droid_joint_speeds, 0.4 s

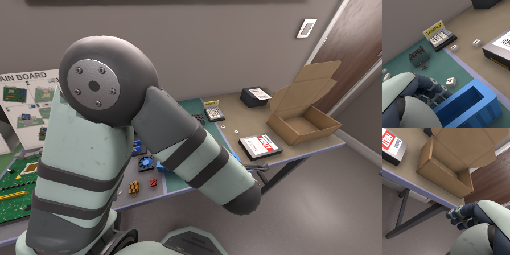R joints 170 -1 -65 120 -49 -26 -29, 367 -426 940, 0 0 -100, 100 0 0, 81, tips 13 -10 103, 18 89 104, 3 90 105, -11 90 102. L joints 147 -9 69 125 68 -3 77, 398 -31 836, 21 -27 -94, -85 -52 -4, 46, tips 13 -10 104, 18 -69 105, 3 -69 105, -11 -68 102. Torso joints 526. Base. Head 16 45. Camera 131 21 1261, 68 20 -71, 28 -96 0

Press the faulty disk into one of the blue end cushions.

[0.00, 0.00, 0.00, 0.00, 0.00, 0.00, 0.00, 0.00, 0.000, 0.000, 0.000, 0.000, 0.000, 0.000, 0.000, 0.000, 0.000, 0.000, 0.000, 0.000, 0.01, 0.00, 0.01, 0.00, 0.00, -0.01, 0.00, 0.25, 0.000, 0.007, 0.001, 0.000, -0.005, 0.002, 0.000, -0.005, 0.003, 0.000, -0.010, 0.000, 0.000, 0.000, 0.000, 0.000, 0.00, 0.00]
